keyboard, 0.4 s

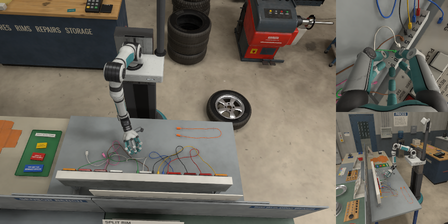R -170 1440 612, 32 58 -75, -35 -66 -67, 35, tips 0 -26 146, 24 -8 147, 15 21 147, -15 21 147, -25 -8 147. Base. Camera 2393, 3 84 54, 100 -4 0

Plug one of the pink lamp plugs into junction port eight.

> a45 w30 i3 q16 j2
